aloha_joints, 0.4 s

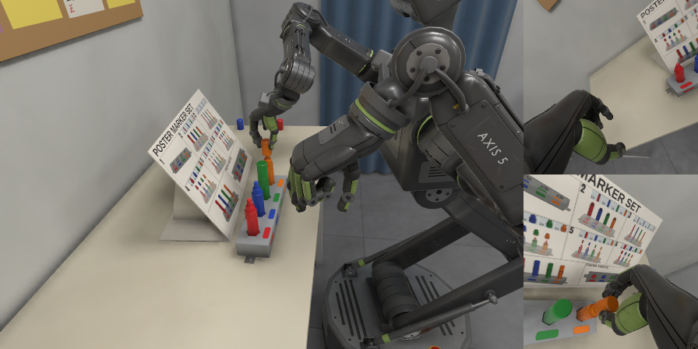R joints 126 8 -105 104 94 -98 128, 425 -20 172, -1 -1 -100, 76 -65 0, 19, tips 15 28 124, 25 61 125, 7 64 125, -10 43 56, -22 42 51. L joints 130 88 -79 108 98 -103 18, 340 431 301, 0 0 -100, -100 9 0, 27, tips 15 -17 125, 15 -75 125, 6 -44 74, -10 -41 66, -21 -39 59. Torso joints 277. Base. Camera 399 817 599, 5 -85 -53, -100 0 -8
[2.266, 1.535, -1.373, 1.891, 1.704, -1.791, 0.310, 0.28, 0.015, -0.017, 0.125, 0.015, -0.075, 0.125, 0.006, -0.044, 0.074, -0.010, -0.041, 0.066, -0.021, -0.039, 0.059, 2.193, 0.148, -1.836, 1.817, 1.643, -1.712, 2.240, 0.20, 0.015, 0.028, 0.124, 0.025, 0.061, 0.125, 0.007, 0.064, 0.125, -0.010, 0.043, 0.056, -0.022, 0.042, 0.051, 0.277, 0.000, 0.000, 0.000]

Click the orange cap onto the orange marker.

[2.266, 1.535, -1.373, 1.891, 1.704, -1.791, 0.310, 0.28, 0.015, -0.017, 0.125, 0.015, -0.076, 0.125, 0.006, -0.044, 0.074, -0.010, -0.041, 0.065, -0.021, -0.039, 0.059, 2.147, 0.138, -1.867, 1.847, 1.600, -1.683, 2.291, 0.05, 0.018, 0.054, 0.115, 0.022, 0.049, 0.121, 0.006, 0.050, 0.119, -0.010, 0.042, 0.056, -0.021, 0.041, 0.051, 0.277, 0.000, 0.000, 0.000]
